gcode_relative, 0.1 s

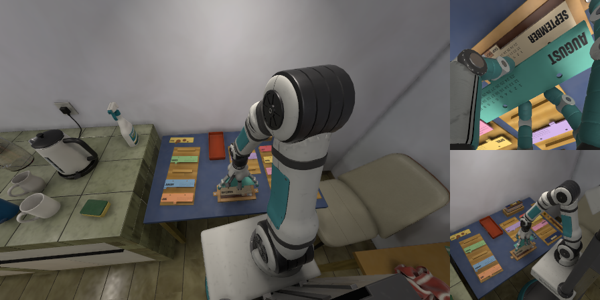R 394 5 101, -1 -2 -100, 99 -17 0, 49, tips 0 -32 147, 95 -31 142, 19 27 147, -19 27 146, -96 -31 141. Base. Camera 15 168 844, 62 -16 -77, -24 -97 0

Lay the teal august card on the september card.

G91 G1 X-2.2 Y1.6 Z-4.1 A0.0 B0.0 C0.0 S34.5
M100 (middle) 1.7 -1.3 0.1
